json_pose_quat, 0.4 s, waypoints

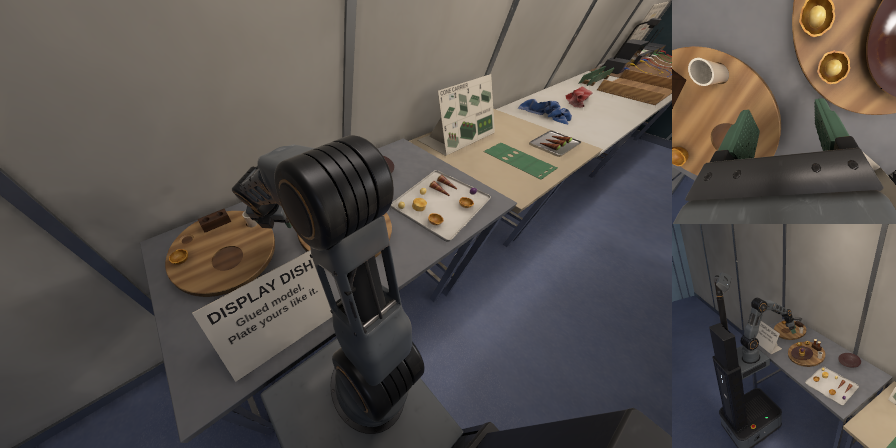R 520 -26 135, 30 -24 -92, -65 -76 -1, 70. Base. Head -35 47. Camera 5 121 657, 56 -39 -73, -57 -82 0
{"arm": {"position": [0.520, -0.026, 0.135], "rotation": [0.064, 0.920, -0.340, 0.185], "gripper": 0.070}, "base": [0.000, 0.000, 0.000], "head": [-0.609, 0.818]}

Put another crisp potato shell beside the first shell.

{"arm": {"position": [0.462, -0.166, 0.130], "rotation": [0.092, 0.858, -0.477, 0.169]}}
